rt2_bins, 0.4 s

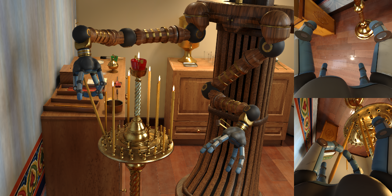R 938 -193 300, 15 39 -91, -50 83 27, 4, tips 0 -12 163, 116 0 176, 0 12 163, -116 0 177. L 520 251 -7, 69 -13 -71, -17 -99 2, 195, tips 0 110 179, 110 0 179, 0 -110 179, -110 0 179. Camera 1906 985 852, -71 -62 -34, -67 74 4

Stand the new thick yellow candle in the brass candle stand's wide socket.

0 126 129 128 125 126 128 255 128 128 128 128 128 128 128 128 128 128 128 128 128 128 128 128 128 128 0 128 128 128 128 128 128 128 128 128 128 128 128
